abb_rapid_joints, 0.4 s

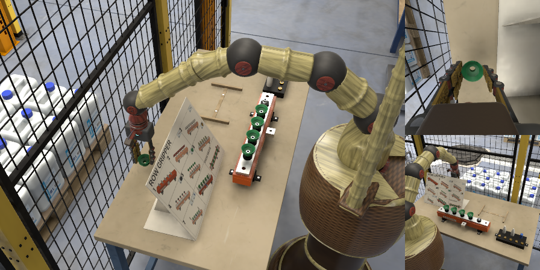R joints -28 50 22 55 0 52 98, 704 361 906, 1 1 -100, -94 -34 -1, 47. Torso joints 303. Base. Camera -142 1054 2136, 44 -54 -72, -79 -61 -2
MoveAbsJ [-28.0,50.3,22.2,54.5,0.4,51.9,98.1], vmax, fine, tool0;
g_MoveTo 47.4;
Set_torso [303.2];
Set_base [0.0,0.0,0.0];

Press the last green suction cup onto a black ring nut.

MoveAbsJ [-19.1,48.4,22.2,55.9,0.1,52.7,89.3], vmax, fine, tool0;
g_MoveTo 38.0;
